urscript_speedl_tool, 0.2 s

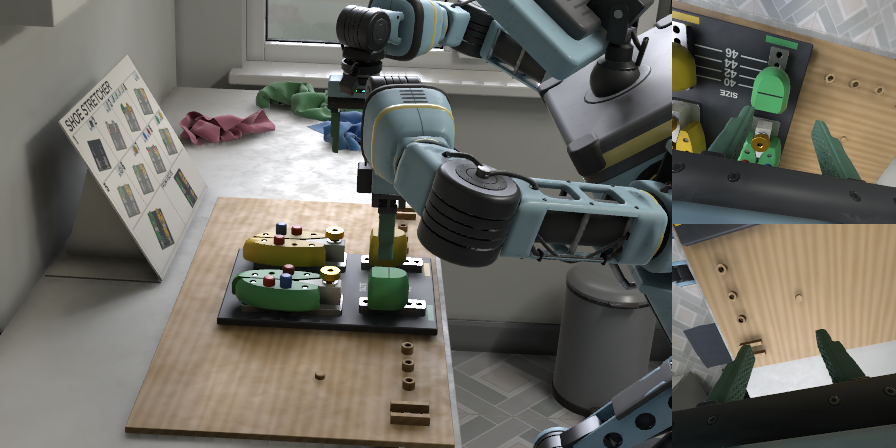R 59 590 1730, 0 100 0, -100 0 5, 68. L 92 607 1365, 0 100 1, -4 1 -100, 64. Base. Camera 757, 1 39 92, 100 -3 0

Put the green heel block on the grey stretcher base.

speedl(in_tool([0.000, 0.000, 0.000, 0.00, 0.00, 0.00]), a=5) # right
rq_move(97) # right
speedl(in_tool([-0.067, 0.226, -0.040, -0.01, -0.01, -0.06]), a=5) # left
rq_move(107) # left
set_base([0.000, 0.000, 0.00])
